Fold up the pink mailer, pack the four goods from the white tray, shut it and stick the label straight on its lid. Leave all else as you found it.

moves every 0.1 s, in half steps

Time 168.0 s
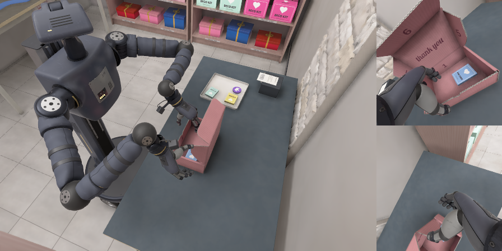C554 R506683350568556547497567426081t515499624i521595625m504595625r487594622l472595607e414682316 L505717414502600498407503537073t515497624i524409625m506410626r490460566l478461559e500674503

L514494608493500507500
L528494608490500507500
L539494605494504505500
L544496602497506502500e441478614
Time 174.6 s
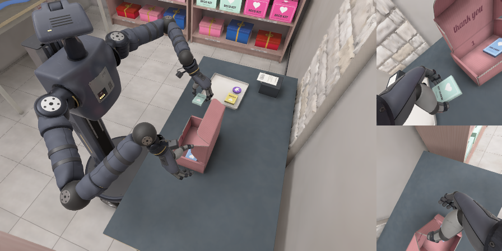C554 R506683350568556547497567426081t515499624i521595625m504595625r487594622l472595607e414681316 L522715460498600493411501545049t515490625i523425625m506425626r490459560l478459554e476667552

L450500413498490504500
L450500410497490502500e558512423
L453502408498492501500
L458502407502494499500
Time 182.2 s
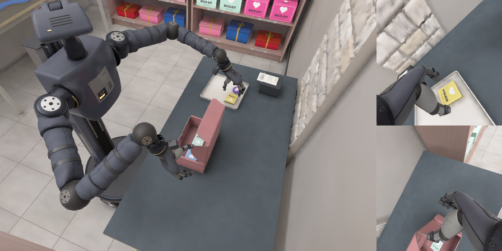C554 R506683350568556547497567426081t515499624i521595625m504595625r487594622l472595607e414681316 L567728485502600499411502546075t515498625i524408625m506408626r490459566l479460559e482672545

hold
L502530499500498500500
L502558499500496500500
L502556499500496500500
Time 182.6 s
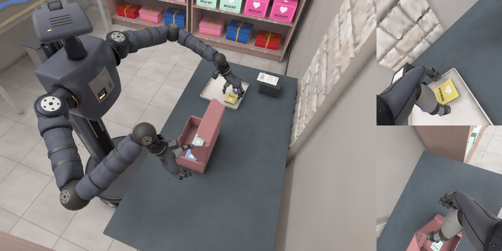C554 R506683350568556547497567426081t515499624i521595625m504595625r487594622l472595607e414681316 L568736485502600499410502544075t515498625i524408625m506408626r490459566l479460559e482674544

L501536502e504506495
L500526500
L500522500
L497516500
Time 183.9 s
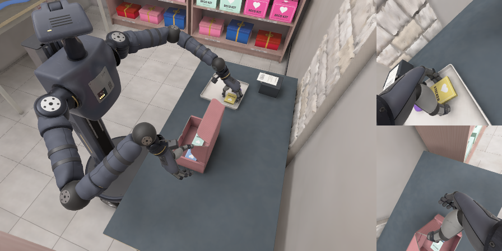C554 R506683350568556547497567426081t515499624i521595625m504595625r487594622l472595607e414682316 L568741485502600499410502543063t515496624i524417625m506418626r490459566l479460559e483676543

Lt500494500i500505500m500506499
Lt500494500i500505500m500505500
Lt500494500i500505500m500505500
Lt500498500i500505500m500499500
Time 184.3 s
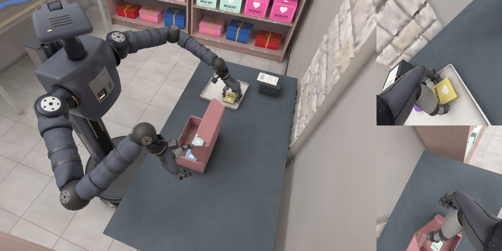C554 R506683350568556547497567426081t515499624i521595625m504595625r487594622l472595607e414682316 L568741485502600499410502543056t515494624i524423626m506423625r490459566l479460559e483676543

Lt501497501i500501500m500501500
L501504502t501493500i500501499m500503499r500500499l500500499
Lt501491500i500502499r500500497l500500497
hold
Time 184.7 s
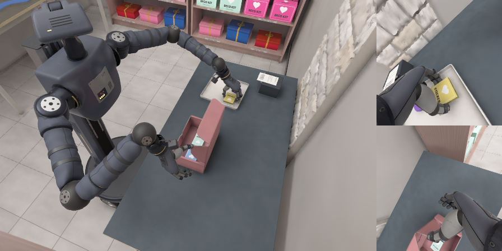C554 R506683350568556547497567426081t515499624i521595625m504595625r487594622l472595607e414682316 L568741485502600499410502543056t515494624i524423625m506423625r490460564l479460558e483676543

L500504500m500502500r500500497
Lt500492500r500500497l500500498
Ll500499498
Lr499499498l500499498
hold
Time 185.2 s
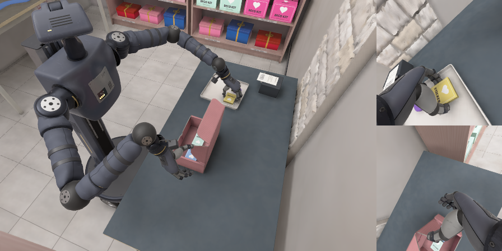C554 R506683350568556547497567426081t515499624i521595625m504595625r487594622l472595607e414682316 L568741485502600499410502543056t515494624i524423625m506423625r490460561l478460555e483676543

L500496500
L500486500
L501468502
L500450500
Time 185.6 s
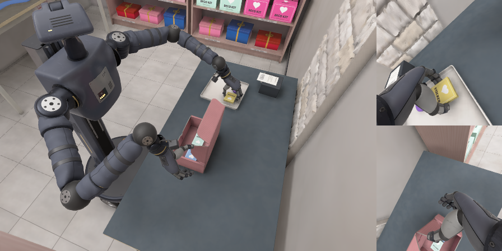C554 R507683350568556547497567426081t515499624i521595625m504595625r487594622l472595607e414682316 L568738485502600499410502543055t515493624i524422625m506422625r490459560l478459554e482675544

L499424498
L495404496
L477410482
L454430464500498503500
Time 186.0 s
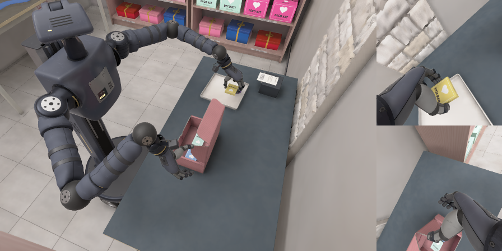C554 R506683350568556547497567426081t515499624i521595625m504595625r487594622l472595607e414681316 L567722484502600499410503543055t515493624i524422625m506422625r490459560l478459554e481669546

L434462449498498504500e493484510
L421486439497498502500e493488510
L416500435497496502500
L417502436495496504500
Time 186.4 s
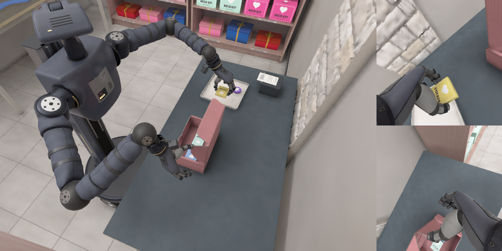C554 R506683350568556547497567426081t515499624i521595625m504595625r487594622l472595607e414682316 L552715472501600497409502542055t515493624i524422625m506422625r490459560l478459554e480667548

L418502434495498504500
L416502435496498505500
L416500435496498505500
L418500434497498502500
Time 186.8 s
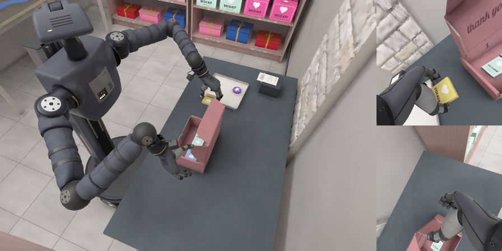C554 R506683350568556547497567426081t515499624i521595625m504595625r487594622l472595607e414682316 L531715456498600494408501539055t515493624i524422625m506422625r490459560l478459554e482669545

L418500434497498502500e526504464
L418500434497498502500
L423502427498498501500
L430504420501498502500
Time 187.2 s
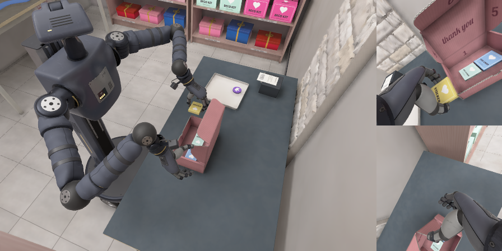C554 R506683350568556547497567426081t515499624i521595625m504595625r487594622l472595607e414682316 L514715441498600492407501538055t515493624i524422625m506422625r490459560l478459554e489671536

L446504411506498498500e550510395
L460506400509500496500e548506374
L474506395509500496500e538504371
L488506395508500494500
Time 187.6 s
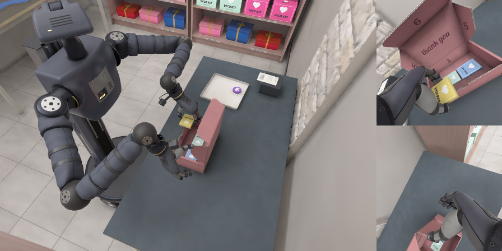C554 R506683350568556547497567426081t515499624i521595625m504595625r487594622l472595607e414681316 L504717420500600497407501537055t515493624i524422625m506422625r490459560l478459554e499673510

L507506397
L522506398
L531504399
L531504406e494496416
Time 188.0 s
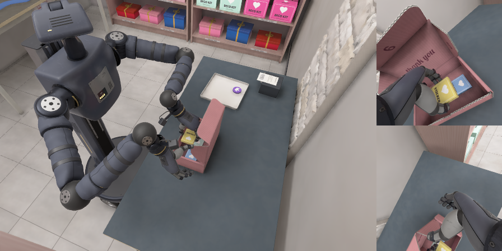C554 R506683350568556547497567426081t515499624i521595625m504595625r487594622l472595607e414681316 L508718397501600500407502537055t515493624i524422625m506422625r490459560l478459554e500674487

L521502443
hold
L502498503499500498500t500493500m500504499r500499499l501500499
hold
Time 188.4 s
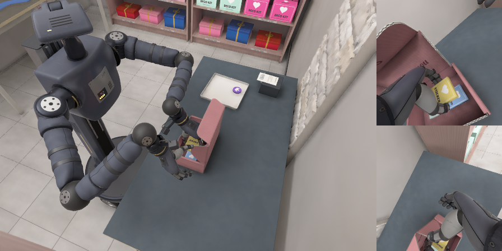C554 R506683350568556547497567426081t515499624i521595625m504595625r487594622l472595607e414681316 L511719390502600499407502537055t515493624i524422625m506422625r490459560l478459554e499673480

L500504500
L502530499
L502558499
L503572500
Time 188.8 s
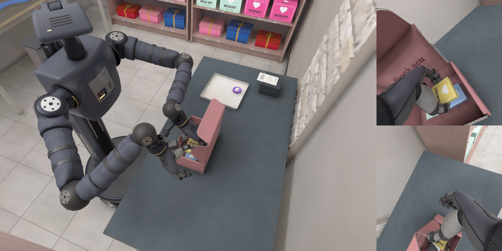C554 R506683350568556547497567426081t515499624i521595625m504595625r487594622l472595607e414681316 L511725390502600500407502537055t515493624i524422625m506423625r490458559l479459553e499677480

L503570500e493532500
L500550500e496520501
L500528500
L500516500
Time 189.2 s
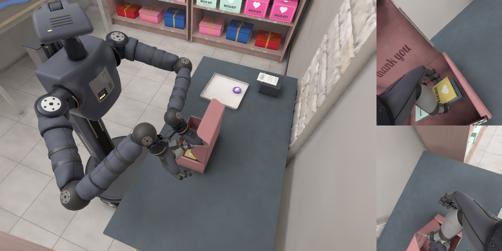C554 R506683350568556547497567426081t515499624i521595625m504595625r487594622l472595607e414682316 L511736390502600499407502537055t515493624i524422625m506423625r490458559l479459553e497682480

L500514500
L500510500
hold
hold
Lt500495500m500503499
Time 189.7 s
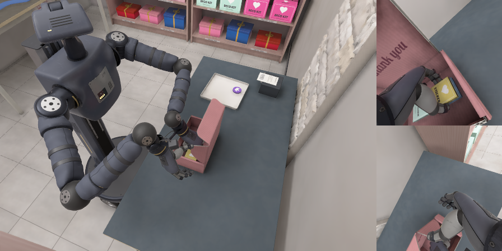C554 R506683350568556547497567426081t515499624i521595625m504595625r487594622l472595607e414682316 L512738390502600499407502537055t515493624i524422625m506423625r490458559l479459553e497683480

Lt500498500i500501500m500501500
Lt500501500i500499500m500499500
Lt500502500i500498500m500498500
Lt500503500i500496500m500496500
Lt500504500i500495500m500496500
Lt500505500i500490500m500489500r500501503l500501502
Lt500501500m500491500r500501505l500501504
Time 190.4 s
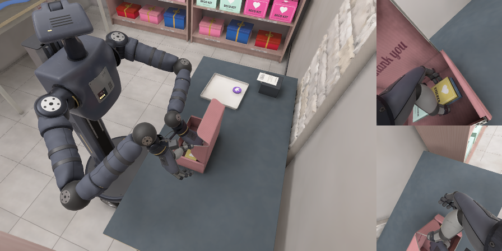C554 R506683350568556547497567426081t515499624i521595625m504595625r487594622l472595607e414682316 L512738390502600499407502537067t515498624i524416625m507416625r490458560l479460554e497683480

hold
Lt500498500r500501503l500501504
L500498500r500500502l500500502
Lr500500502
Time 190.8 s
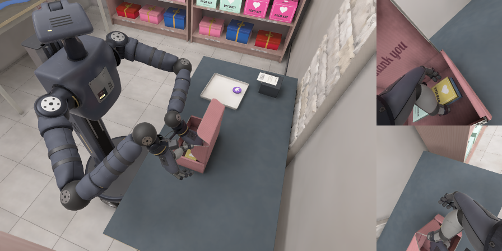C554 R506683350568556547497567426081t515499624i521595625m504595625r487594622l472595607e414682316 L512738390502600499407502537072t515497624i524410625m507410625r490460565l478461559e497683480

L498494501l501500501
L498490501
L500484500
L500466500
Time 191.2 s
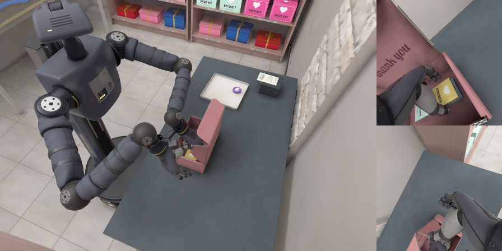C554 R506683350568556547497567426081t515499624i521595625m504595625r487594622l472595607e414682316 L511735390502600499407502537071t515497624i524410625m507410625r490459566l479461560e497683480

L500446500
L500426500e509460499
L500422500e509454499
L498448501
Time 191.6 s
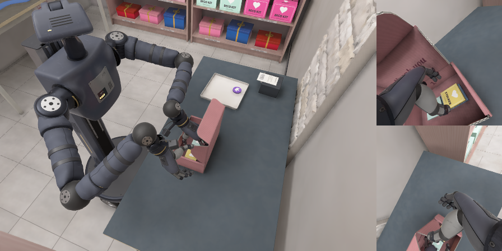C554 R506683350568556547497567426081t515499624i521595625m504595625r487594622l472595607e414681316 L511720390502600499407503537071t515497624i524410625m507410625r490459566l479461560e499675480

hold
hold
hold
L500500500
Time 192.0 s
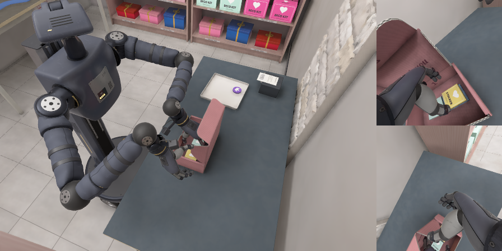C554 R506683350568556547497567426081t515499624i521595625m504595625r487594622l472595607e414681316 L511720390502600499407502537071t515497624i524410625m507410625r490459566l479461560e499674480

L497498507t500498500i500501500m500501500
L485492541
L470488578
L464488600
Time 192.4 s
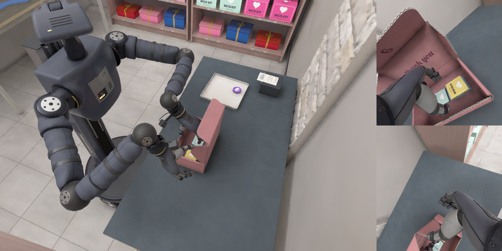C554 R506683350568556547497567426081t515499624i521595625m504595625r487594622l472595607e414681316 L507718401502600499407503537069t515495624i524411625m507411625r490459566l479461560e500674488

L468492607498500501500e500496599
L484494608497500502500e492494612
L504494608494500505500e480492623
L521494608491500509500
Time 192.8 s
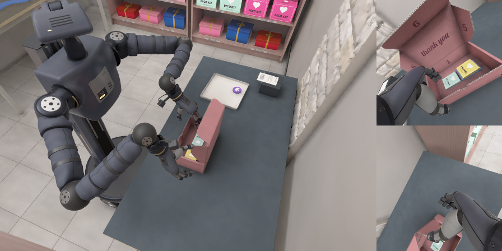C554 R506683350568556547497567426081t515499624i521595625m504595625r487594622l472595607e414681316 L505717424500600495407502537069t515495624i524411625m507411625r490459566l479461560e498673512

L533494607491498509500
L549494598494492505500
L560498587497488502500
L572500579501482502500
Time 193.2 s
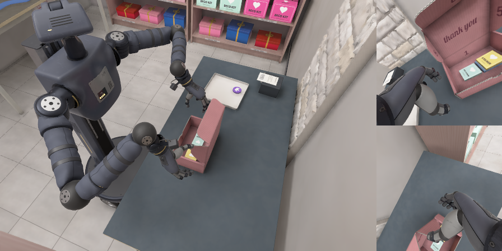C554 R506683350568556547497567426081t515499624i521595625m504595625r487594622l472595607e414681316 L514716443498600491405501532069t515495624i524411625m507411625r490459566l479461560e488671537

L578500574503478500500e473484544
L581500572504478499500
L581500572504478499500
L580500573504476499500
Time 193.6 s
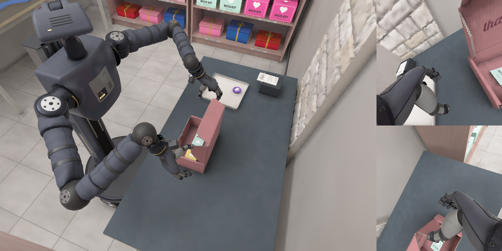C554 R506683350568556547497567426081t515499624i521595625m504595625r487594622l472595607e414681316 L534716461499600493401499514069t515495624i524411625m507411625r490459566l479461560e483669544

L580500573503476498500
L580500573503478498500
L580500573503478498500
L580500573506476498500e503492498
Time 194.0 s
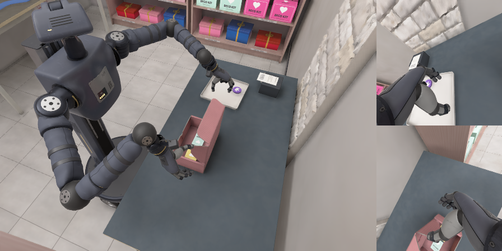C554 R506683350568556547497567426081t515499624i521595625m504595625r487594622l472595607e414681316 L552716478500600495400500496069t515495624i524411625m507411625r490459566l479461560e481669547

L580500570506476498500e509490491
L580500570503478498500
L579500571503478498500
L579504571503478498500
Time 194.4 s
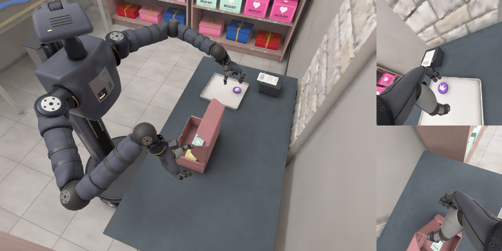C554 R506683350568556547497567426081t515499624i521595625m504595625r487594622l472595607e414681316 L569716494501600499402501479069t515495624i524411625m507411625r490459566l479461560e483668544

L575514567503478498500
L554550547503484498500
L530576525503492498500
L511558509502496499500
